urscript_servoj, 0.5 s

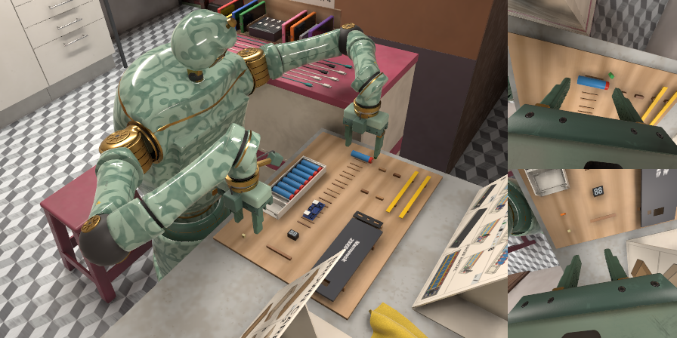R joints 120 48 -76 117 157 -134 -147, 468 -199 139, -1 0 -100, 100 -2 -1, 44. L joints 118 57 -92 114 135 -114 5, 507 261 53, 0 0 -100, 100 0 0, 78. Torso joints 153. Base. Camera 916 -653 851, -51 55 -66, 78 62 -8
servoj([2.0885, 0.8299, -1.3297, 2.0337, 2.7477, -2.3431, -2.5571]) # right
rq_move(153) # right
servoj([2.0625, 0.9900, -1.6057, 1.9851, 2.3577, -1.9938, 0.0855]) # left
rq_move(74) # left
set_torso([0.153])
set_base([0.000, 0.000, 0.0000])

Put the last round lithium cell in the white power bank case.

servoj([2.0879, 0.8297, -1.3296, 2.0339, 2.7467, -2.3427, -2.5564]) # right
servoj([2.0254, 0.9866, -1.6041, 1.9857, 2.3123, -1.9655, 0.0733]) # left
set_base([0.000, 0.000, -0.0003])
